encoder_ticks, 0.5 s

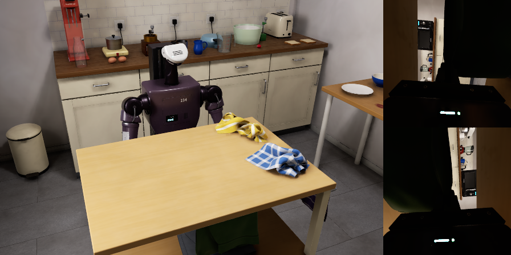R joints 20 15 -28 85 8 -8 -70, 721 -98 641, 96 26 2, -2 0 100, 13. L joints 18 10 -23 84 5 -8 -75, 721 93 641, 97 -26 2, 2 0 -100, 8. Torso joints 387. Base. Camera 1647 -535 1597, -82 33 -47, 38 93 0
2276,2217,1726,3010,2139,1955,1256,13,2254,2158,1788,3008,2101,1958,1190,8,387,0,0,2048

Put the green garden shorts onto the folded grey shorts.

2241,2231,1729,3054,2131,1909,1267,8,2220,2166,1789,3050,2096,1909,1199,0,387,0,0,2048
